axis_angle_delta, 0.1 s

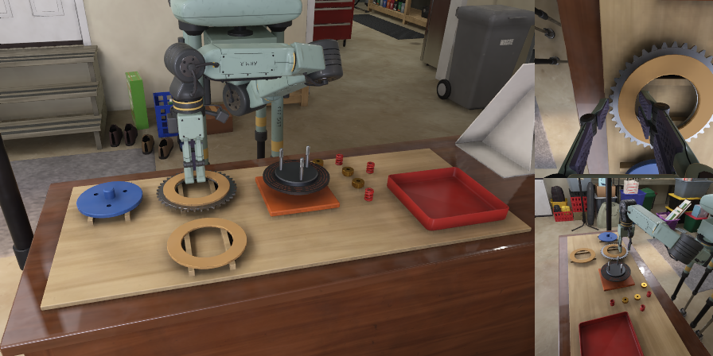R 630 -205 38, 0 0 -100, 100 0 0, 46. Base. Camera 1520 -257 520, -84 21 -50, 24 97 1

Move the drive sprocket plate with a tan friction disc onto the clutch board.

position: 0.0 0.0 -0.1; rotation: 0.05 1.00 -0.03 0.3; gripper: 5.4
base: 0.0 0.0 0.0
